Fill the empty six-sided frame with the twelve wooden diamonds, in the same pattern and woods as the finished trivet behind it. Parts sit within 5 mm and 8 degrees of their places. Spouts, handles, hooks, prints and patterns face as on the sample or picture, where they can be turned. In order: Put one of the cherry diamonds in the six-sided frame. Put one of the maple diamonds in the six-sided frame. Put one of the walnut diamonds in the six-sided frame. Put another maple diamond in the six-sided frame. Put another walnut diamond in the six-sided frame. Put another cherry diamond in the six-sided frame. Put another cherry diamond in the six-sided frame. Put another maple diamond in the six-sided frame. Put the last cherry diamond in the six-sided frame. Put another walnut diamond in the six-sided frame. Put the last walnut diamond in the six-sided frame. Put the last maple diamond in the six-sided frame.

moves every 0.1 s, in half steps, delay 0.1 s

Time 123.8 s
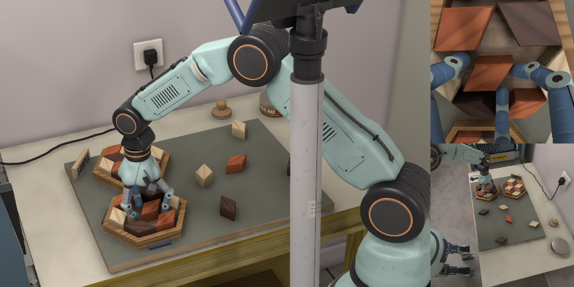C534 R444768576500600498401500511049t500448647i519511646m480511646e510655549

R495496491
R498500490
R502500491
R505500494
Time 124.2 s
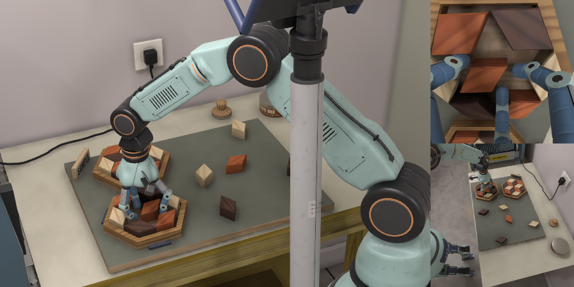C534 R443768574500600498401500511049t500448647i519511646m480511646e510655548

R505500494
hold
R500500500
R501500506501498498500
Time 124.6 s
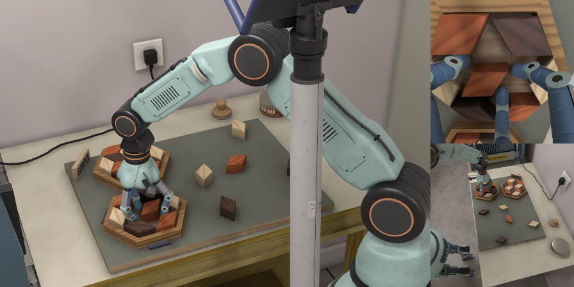C534 R444767573500600498401500511049t500448647i519511646m480511646e510654547

R502500510501496498500
R504502511503496500500
R504502511503496500500
R502500507
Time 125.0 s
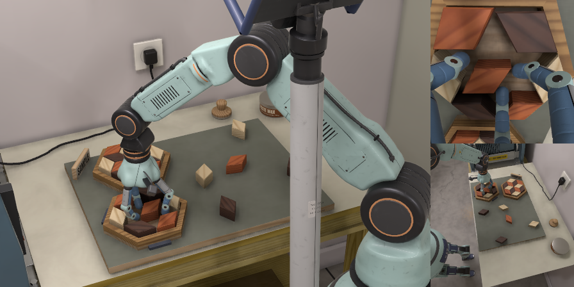C534 R445768575500600500400500509049t500448647i519511646m480511646e510654548

hold
hold
Rt500506500i497498500m503498500
Rt500512500
Rt500512500i496498500m503498500
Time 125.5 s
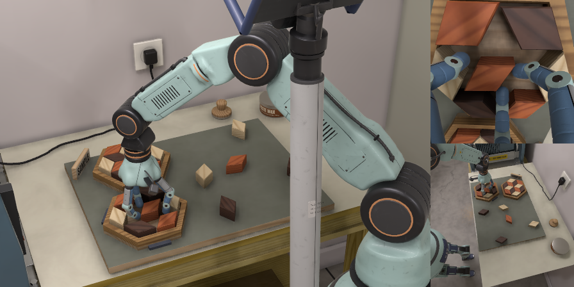C534 R445768576500600500400500508047t500449647i519511646m481511646e510655548

Rt500512500m503498500
Rt500503500i500499500m500499500
Rt500502499i496496498m504497498
Rt500504498i493494496m507495496
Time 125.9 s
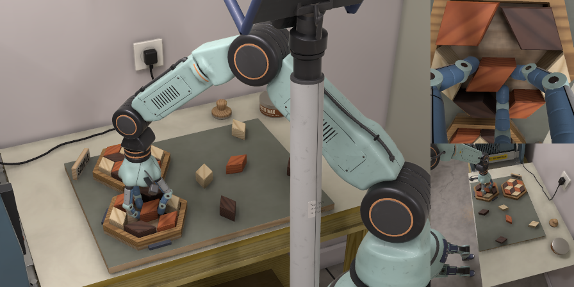C534 R445768575500600500400500508037t500460647i516510647m483510647e510655548

Ri494495497m506496497
R500496500t500507499i495496498
R500490500m502498500
R499484502m501497500
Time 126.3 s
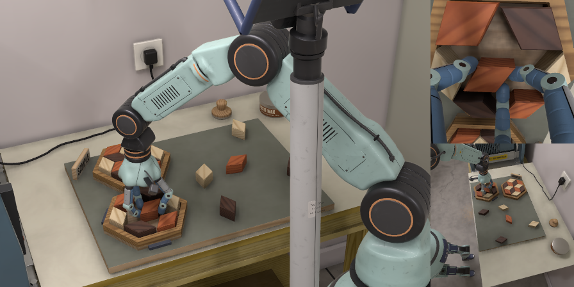C534 R445767576500600500400500508032t500459646i513509645m487509645e510654548

R500480503i497495498
R501482506
R502488510
R503494515500502500500i498494498m502496498
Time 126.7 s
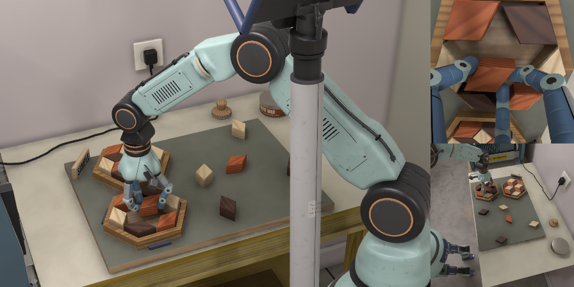C534 R445764576500600500400500508032t500459647i513509646m487509646e511653548

R502498517499504502500
R501500514
R501500511
Ri498494498m500497499
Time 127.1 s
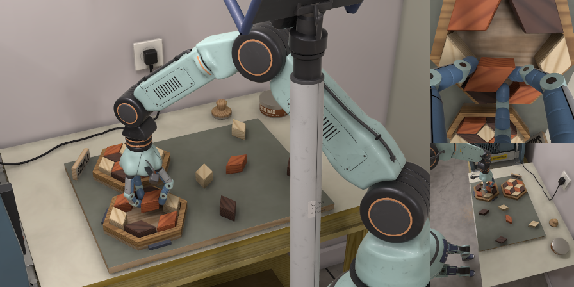C534 R445763580500600500400500510032t500459647i513509646m487508645e512653549

hold
hold
R503502503503498497500
R506502505504496495500
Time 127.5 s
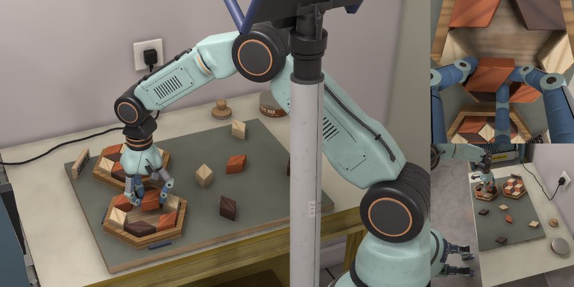C534 R446763580501600500400501509032t500459647i513509646m487508645e512653549

R506502502503496497500
R506502502
R506502502i499494498m500496500
R506500502
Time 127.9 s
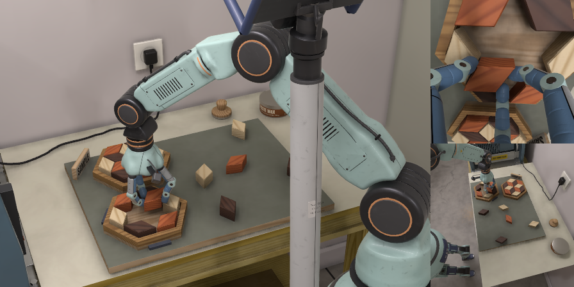C534 R447764581502600501400502508032t500459647i513508646m487508645e512653549

R506500502
R503500503
hold
hold
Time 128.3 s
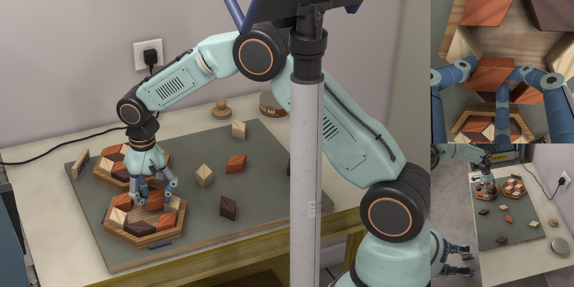C534 R448764581502600501400502508032t500459647i513508645m487508646e512653550

hold
Rt500494501i502501500m498501500
hold
Rt500494501
Rt500494500i502501500m498501500
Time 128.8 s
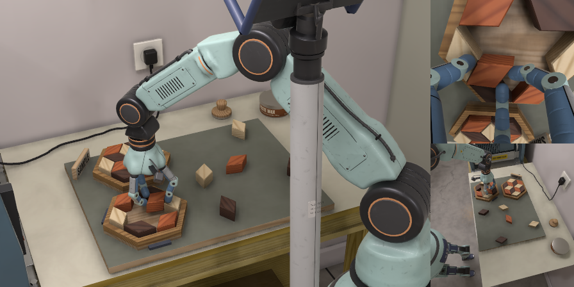C534 R448763581502600502400502508038t500453648i515509645m485509646e512653550

Rt500494500
Rt500495500i502501500m498501500
Rt500496499i502501500m498501500
Rt500497499i503501500m497501500
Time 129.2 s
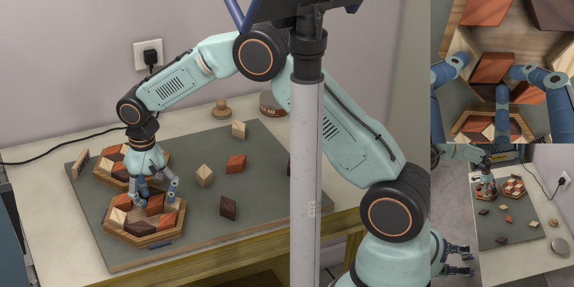C534 R448764581502600502400502508045t500447648i517510645m483510646e512653550

Rt500497499i503502501m497502501
Ri504502501m497502501
Rm497502501
hold
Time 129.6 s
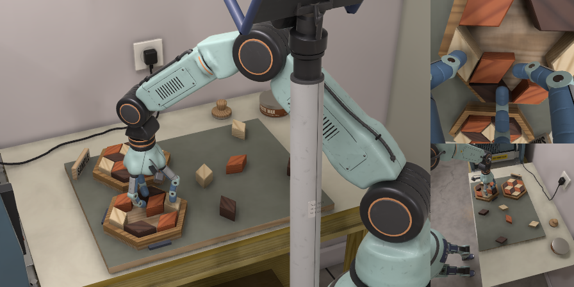C534 R448764581502600502400502508053t500444647i521512646m480512646e512653550

R502498501
R502494504m498501501
R507488511
R519482531
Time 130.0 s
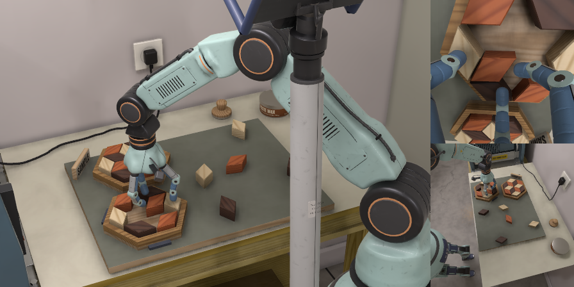C534 R448763582502600502400502508054t500444647i521512646m479513647e513653550

R533480555m500500499
R544486576
R550496587
R554500592497502500500
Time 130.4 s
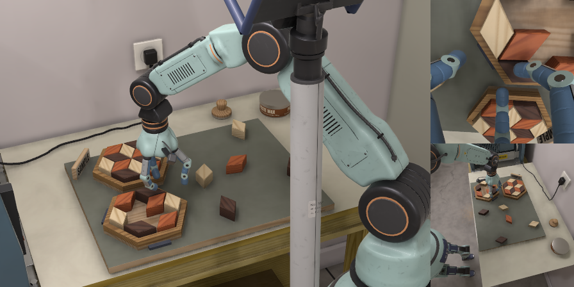C534 R457759597502600501400502508054t500444647i521512646m479513646e519652556

R554500592
R553500594
R552500591
R553500590
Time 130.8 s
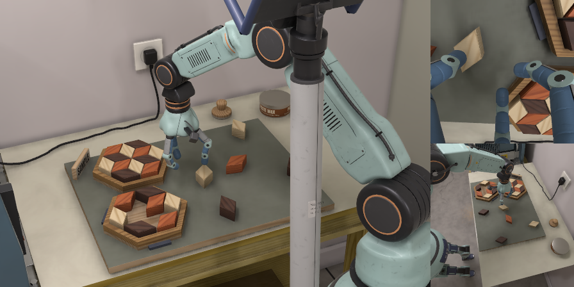C534 R468759616501600500400501508055t500444647i521512646m478513646e523654563

R554500592502500501500
R554500592
R554500592500502500500
R552502591
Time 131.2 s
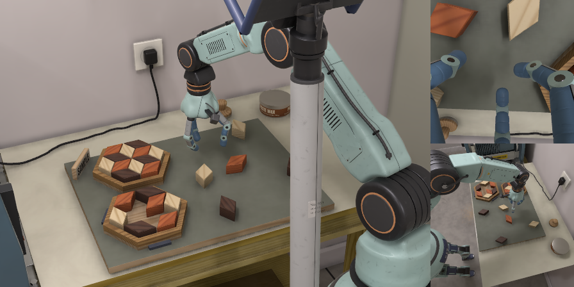C534 R481759638501600500400501509055t500444647i521512646m478513646e529661575

R551502593
R553502594502500501500
R552506591
R549512586
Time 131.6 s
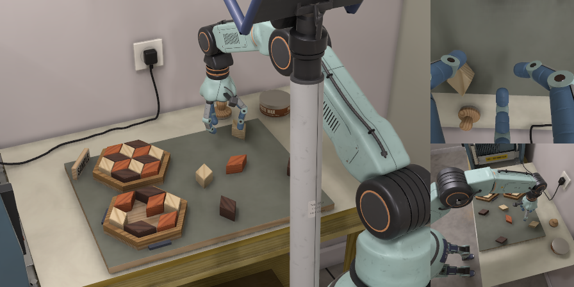C534 R491759656501600500400501509055t500444647i521512646m478513646e532669583

R542516572500502500500
R528514551
R514510527
R505504509
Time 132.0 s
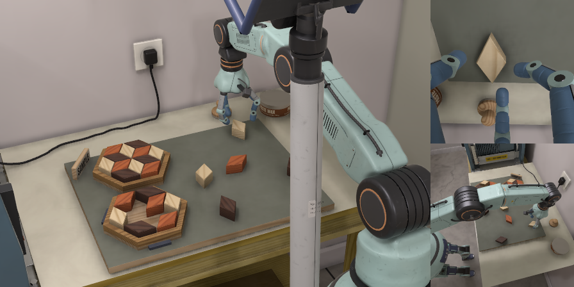C534 R499762670500600499400500510055t500444647i521512646m478513646e536685592

hold
hold
hold
R499512502t500507500i496498500m503498500
